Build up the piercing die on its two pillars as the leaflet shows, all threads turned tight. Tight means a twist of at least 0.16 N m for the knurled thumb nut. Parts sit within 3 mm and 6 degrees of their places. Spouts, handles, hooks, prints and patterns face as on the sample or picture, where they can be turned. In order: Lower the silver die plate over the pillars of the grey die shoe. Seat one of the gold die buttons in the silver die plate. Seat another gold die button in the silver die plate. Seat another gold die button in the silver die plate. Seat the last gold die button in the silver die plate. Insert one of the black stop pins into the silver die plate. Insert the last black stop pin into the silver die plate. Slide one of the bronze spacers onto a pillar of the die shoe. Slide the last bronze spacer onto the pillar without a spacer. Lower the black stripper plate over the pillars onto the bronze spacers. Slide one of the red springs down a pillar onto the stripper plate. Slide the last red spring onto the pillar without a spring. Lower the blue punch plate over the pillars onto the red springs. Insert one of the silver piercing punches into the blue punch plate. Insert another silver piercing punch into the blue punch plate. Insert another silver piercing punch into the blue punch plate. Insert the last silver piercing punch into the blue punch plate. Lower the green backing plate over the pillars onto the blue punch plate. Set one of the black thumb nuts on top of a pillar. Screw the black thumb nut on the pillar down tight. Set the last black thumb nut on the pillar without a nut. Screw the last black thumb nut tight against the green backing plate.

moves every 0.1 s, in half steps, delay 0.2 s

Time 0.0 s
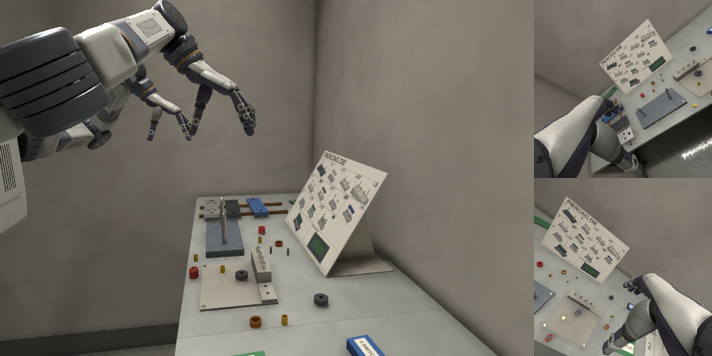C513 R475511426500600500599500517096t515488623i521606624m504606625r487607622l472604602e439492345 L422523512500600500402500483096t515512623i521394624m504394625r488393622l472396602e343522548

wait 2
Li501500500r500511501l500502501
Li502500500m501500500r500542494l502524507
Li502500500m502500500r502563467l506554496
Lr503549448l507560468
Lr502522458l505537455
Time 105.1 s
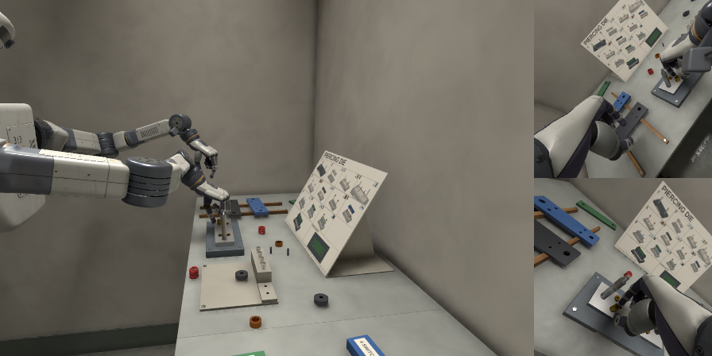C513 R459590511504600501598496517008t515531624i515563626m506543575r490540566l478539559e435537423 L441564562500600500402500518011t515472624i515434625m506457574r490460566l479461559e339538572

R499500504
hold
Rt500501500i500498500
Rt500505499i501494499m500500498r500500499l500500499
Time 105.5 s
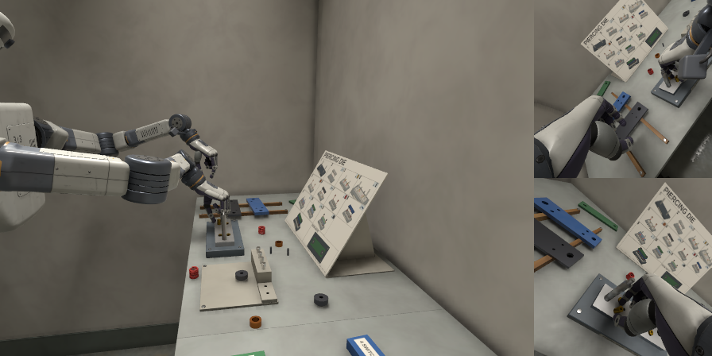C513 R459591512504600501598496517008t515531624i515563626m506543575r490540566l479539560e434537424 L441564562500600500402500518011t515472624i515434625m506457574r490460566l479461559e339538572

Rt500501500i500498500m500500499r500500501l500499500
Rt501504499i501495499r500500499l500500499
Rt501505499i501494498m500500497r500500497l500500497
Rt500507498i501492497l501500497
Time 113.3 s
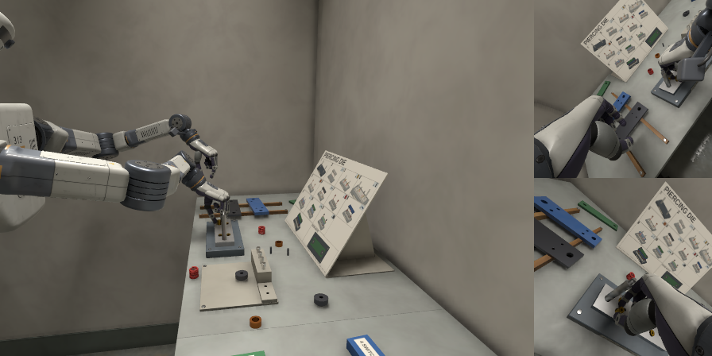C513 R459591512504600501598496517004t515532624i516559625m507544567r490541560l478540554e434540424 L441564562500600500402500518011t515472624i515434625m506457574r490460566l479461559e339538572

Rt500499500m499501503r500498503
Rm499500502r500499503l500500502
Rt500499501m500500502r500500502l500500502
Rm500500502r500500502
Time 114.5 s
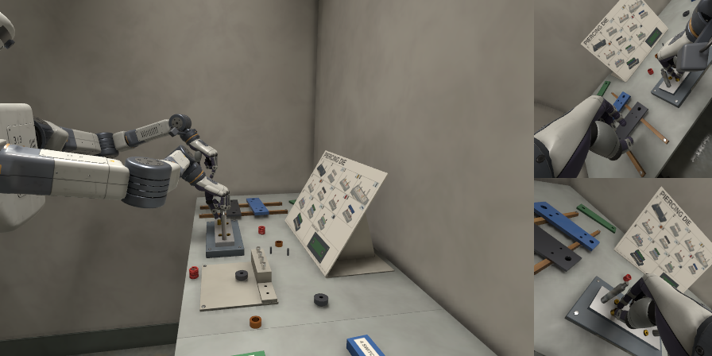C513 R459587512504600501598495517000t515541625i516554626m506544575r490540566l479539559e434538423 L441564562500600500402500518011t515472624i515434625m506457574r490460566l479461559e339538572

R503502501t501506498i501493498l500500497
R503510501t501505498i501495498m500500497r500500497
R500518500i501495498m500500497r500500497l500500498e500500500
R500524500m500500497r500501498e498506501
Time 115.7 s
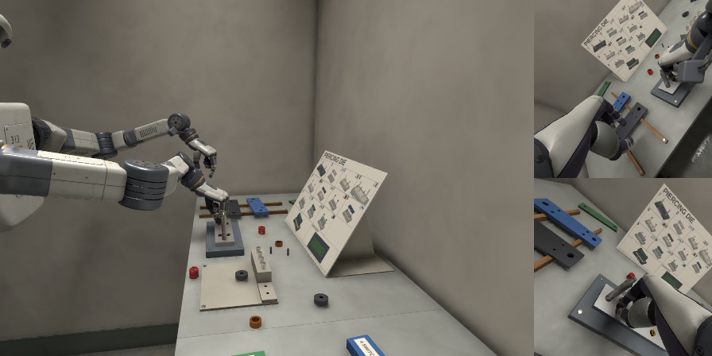C513 R459592513506600502598494517000t514543624i518552626m506544564r490542557l478541552e433541424 L440563562500600500402500518011t515472624i515434625m506457574r490460566l479461559e339538572

R499556509r500501499
R495556504
R496552493i500492497m500500499
R497552484
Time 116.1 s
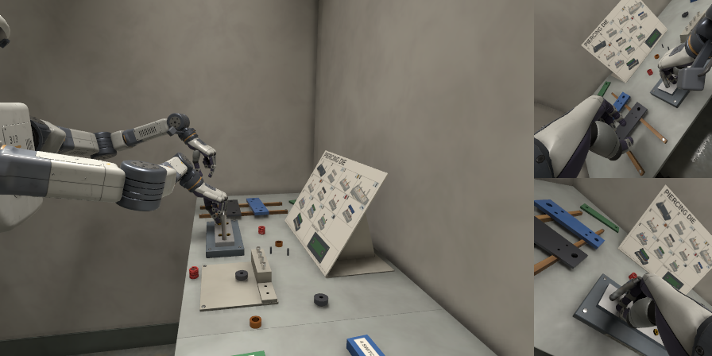C513 R457593514507600502598493517000t509548621i518550625m506545563r490543556l478542551e432541426 L440563562500600500402500518011t515472624i515434625m506457574r490460566l479461559e339538572

R498552480t507503500
R504552473
R512552471t507498502i500498499m500499503r500500502l501499502
R518552471m500499505r500499504l501499503
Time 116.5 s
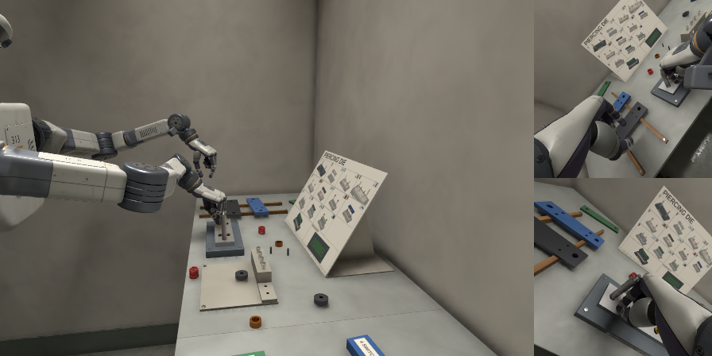C513 R457593514507600504598492518000t508549621i517549625m506545563r490543556l478542551e433542424 L440564563500600500402500518011t515472624i515434625m506457574r490460566l479461559e339538572

R525552473t508503500i501493497m500499505l501499503
R529552478t507504500m500500501r500500501l501500500
R533552485m500501498r500501498l500501498
R533552491m500500497
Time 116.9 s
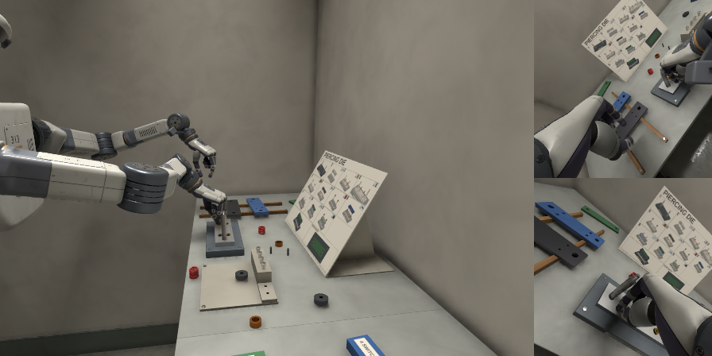C513 R457593513506600504598493519000t509548622i518548624m506544567r490542560l479541554e434542423 L439563563501600500402501518011t515472624i515434625m506457574r490460566l479461559e339538572

R530552496m500500497r500501497l500501498
R523554501
R516554503m500501498e490512509
R509554503
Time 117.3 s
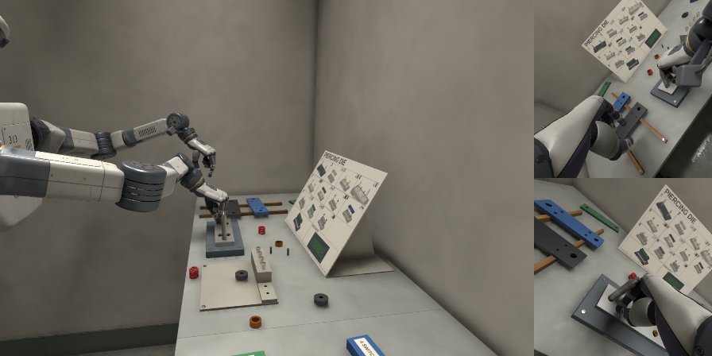C513 R458592514505600502598494518000t507546623i518546624m506544564r490543557l478542551e432542425 L439563562501600500402501518011t515472624i515434625m506457574r490460566l479461559e339538572

R504550499
R507528489
R512504484i500497499
R516484484t508497502i499502501m500500502r500499502l501499501
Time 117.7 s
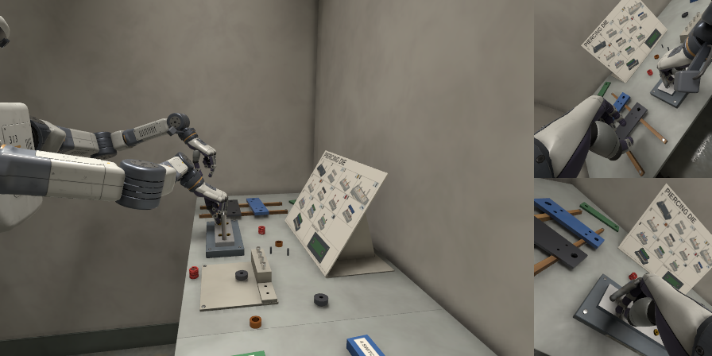C513 R457593514505600501598495517000t507549621i518545623m506546563r490543556l478542551e432541426 L440563562500600500402500518011t515472624i515434625m506457574r490460566l479461559e339538572

R511470488t508488502i498513502m500498507r500496504l501499502
R504464492t507482502i498522503m500499507r500498508l501498507
R499470498t506481501m500500506r500499507
Rt505486501m500500502
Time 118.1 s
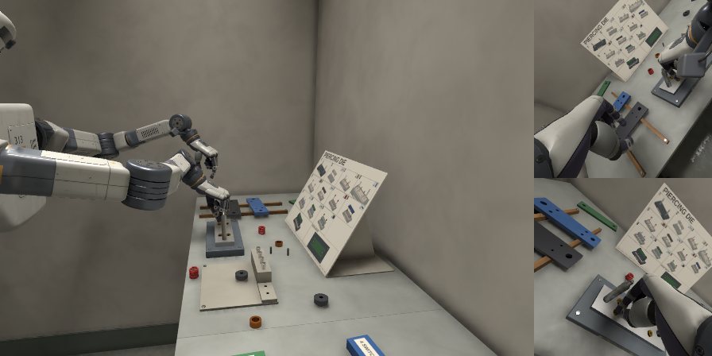C513 R459588512504600501598496517000t509541623i517550623m506544569r490540561l479540554e434539423 L441564562500600500402500518011t515472624i515434625m506457574r490460566l479461559e339538572

R501496502t501495500m500500502r500500502l500500502
Rm500500502
Rt501500501i499500499l500499501
Rm500500502
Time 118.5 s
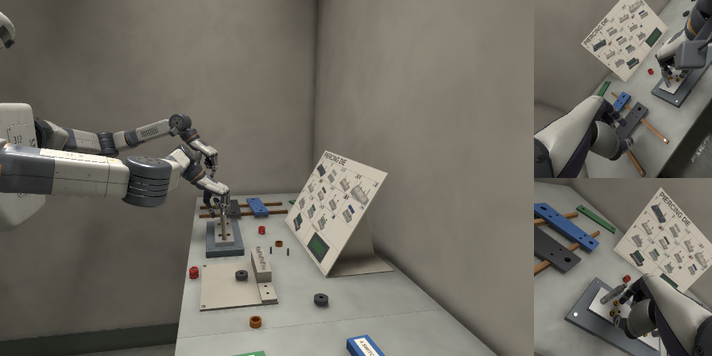C513 R459586512504600501598496517013t514527624i516566626m506544572r490540566l479540559e434538423 L441564563500600500402500518011t515472624i515434625m506457574r490460566l479461559e339538572

R500508500t501505500i500493499m500499502
R502524499t501506500i500495500e500504500
R502528499i500496500
R500518500t500504500i500496500
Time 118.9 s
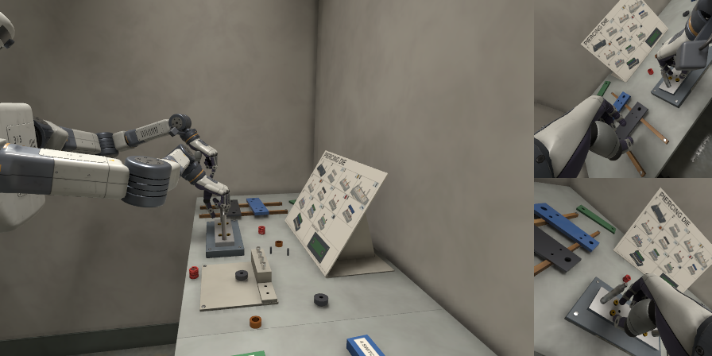C513 R459589512504600500598496517005t515532624i516561625m506543575r490540566l479539559e434538423 L441564562500600500402500518011t515472624i515434625m506457574r490460566l479461559e339538572

Rt500504500i501496500
Rt500505500i501495500
R500506500t500505500i501495500
R500514500t500505500i500495500
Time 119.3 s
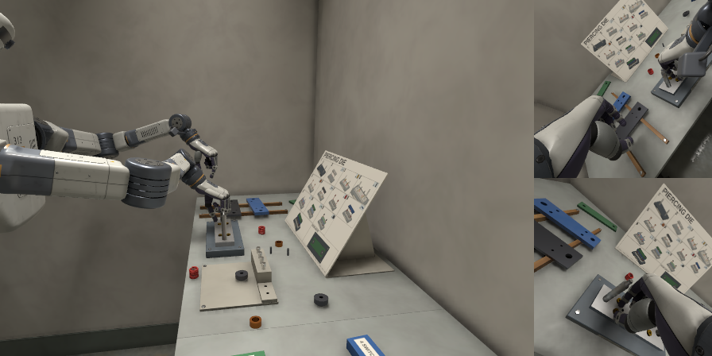C513 R459590512504600501598495517000t515536625i516557625m506543575r490540566l479539559e434539423 L441564562500600500402500518011t515472624i515434625m506457574r490460566l479461559e339538572

R502522499t499505500i500495500
R502524499t500503499i500497499m500500499
R500524500t501508497i502492497m500500497r500501498l500501498
R500532500t501510497i502490497r500500497l501500497
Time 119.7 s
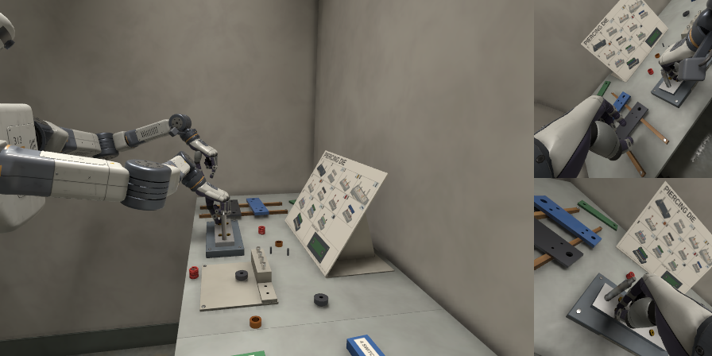C513 R459592512505600501598495517000t515540625i516552626m506543574r490540566l479539559e434540424 L441564562500600500402500518011t515472624i515434625m506457574r490460566l479461559e339538572

R500540500t501510497m500500497r500500497l501500497
R502548499m500500497r500500497l501500497
R503556497m500500497r500500497
R505564496
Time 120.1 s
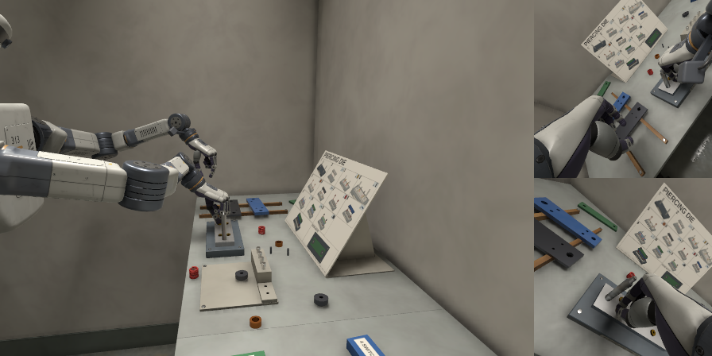C513 R459592512506600502598494517000t514544623i517551625m506544570r490540562l479539555e433541424 L440563562500600500402500518011t515472624i515434625m506457574r490460566l479461559e339538572

R503568501m500500497r500500497l500500498
R499568511
R495568512m500500497r500501497l500500498
R491568505
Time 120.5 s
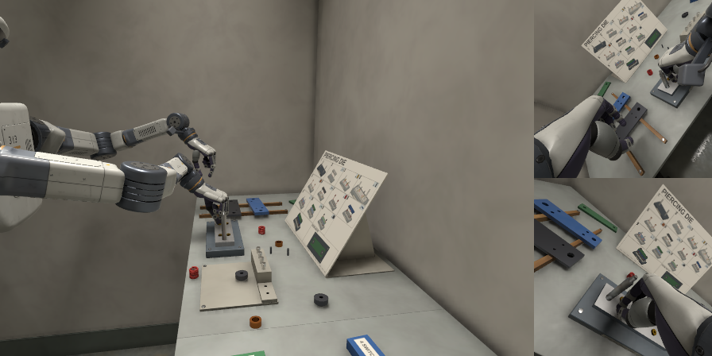C513 R459592513507600503598493517000t512545623i517551626m506544567r491540559l479539553e433542425 L439563561501600500402500518011t515472624i515434625m506457574r490460566l479461559e339538572

R493566490m500500497l500501499
R493566483m500501498r499501499l500501499
R497566478
R502566474
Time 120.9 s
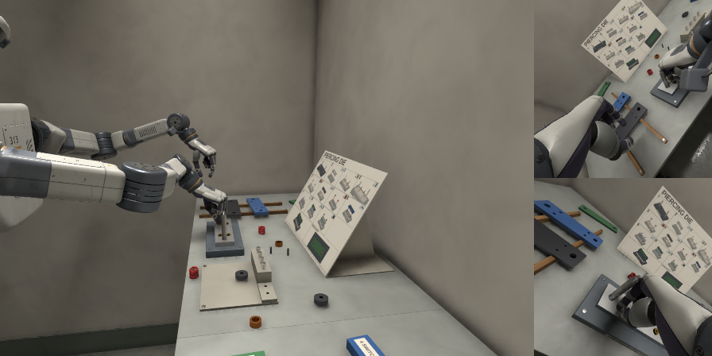C513 R458593513508600503598491517000t509548622i518551626m506544564r490541557l479540552e433542424 L440563562500600500402500518011t515472624i515434625m506457574r490460566l479461559e339538572

R510566474m500501499r500501499l500501499
R517566474e501516485
R522566478
R528566483
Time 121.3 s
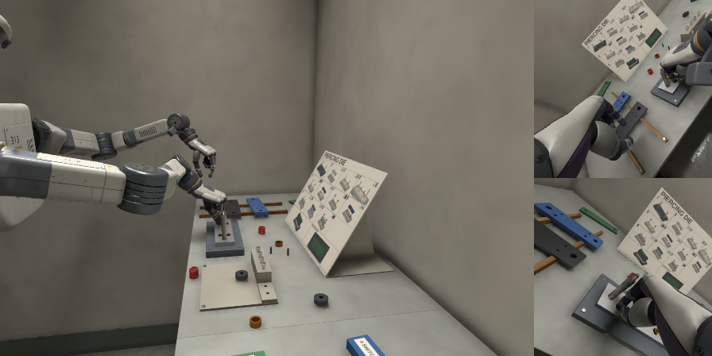C513 R458593513508600505598491518000t510548622i518552626m506545563r490542556l478541551e434542423 L439563562501600500402501518011t515472624i515434625m506457574r490460566l479461559e339538572

R530566488
R528566495
R525566500
R518566505
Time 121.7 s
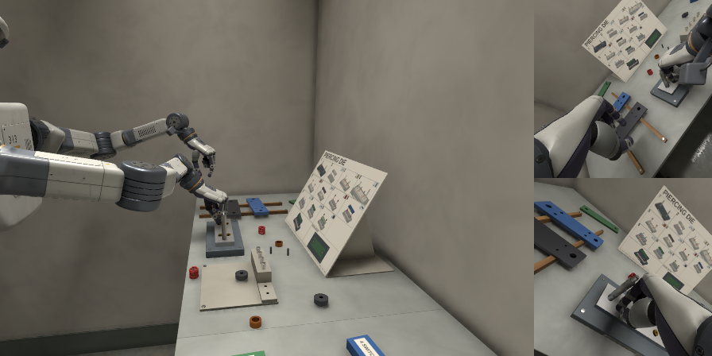C513 R458593513506600503598493518000t509545622i518549625m506545563r490542556l478541551e433541424 L439563562501600500402501518011t515472624i515434625m506457574r490460566l479461559e339538572

R512566505r500501500
R507566502
R506548494i500498499
R510518486
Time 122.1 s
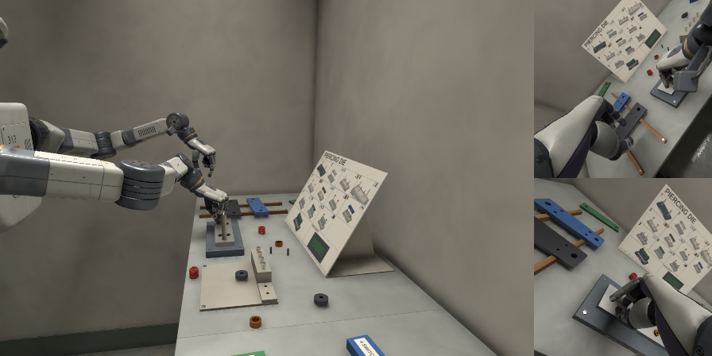C513 R458593514506600502598494516000t506547621i518545624m506545563r490543556l478541551e432541426 L439563561501600500402501518011t515472624i515434625m506457574r490460566l479461559e339538572

R513494483t509501501i500500499m500499501l500500501
R514474485t507492503i498509502m500499505r500498503
R507464489t507485503i497519503m500497508r500499505l501498505e511476490
R501464496t507483502i496524503m500500507r500498506l501498507
